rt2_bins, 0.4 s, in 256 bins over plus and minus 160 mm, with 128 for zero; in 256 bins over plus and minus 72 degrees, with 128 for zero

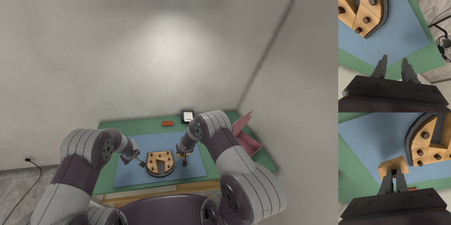R 419 -139 130, 30 -1 -95, 3 100 0, 14. L 391 185 158, 25 21 -95, -62 78 1, 40. Base. Camera 24 -9 873, 72 -8 -69, -11 -99 0

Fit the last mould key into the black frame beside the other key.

0 112 179 129 128 128 186 255 128 128 128 128 128 128 147 128 128 128
